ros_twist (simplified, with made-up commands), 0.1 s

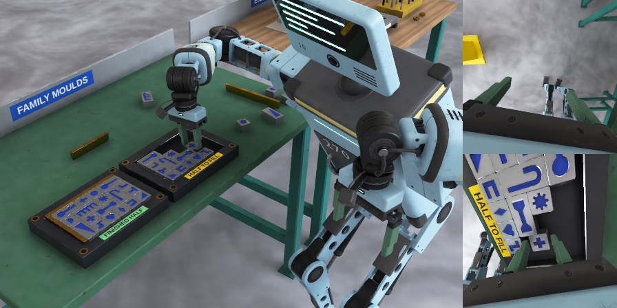R 363 -399 57, -3 12 -99, 26 -96 -12, 43. L 443 316 275, 0 0 -100, 0 -100 0, 110. Base. Camera 1105 797 997, -49 -66 -57, -80 60 0

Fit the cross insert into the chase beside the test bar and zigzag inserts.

right_twist: {linear: {x: -0.007, y: 0.034, z: 0.009}, angular: {x: 0.16, y: 0.03, z: 0.00}}
right_gripper: {position: 0.043}
left_twist: {linear: {x: 0.000, y: 0.000, z: 0.000}, angular: {x: 0.00, y: 0.00, z: 0.00}}
left_gripper: {position: 0.110}
cmd_vel: {linear: {x: 0.000, y: 0.000}, angular: {z: 0.00}}
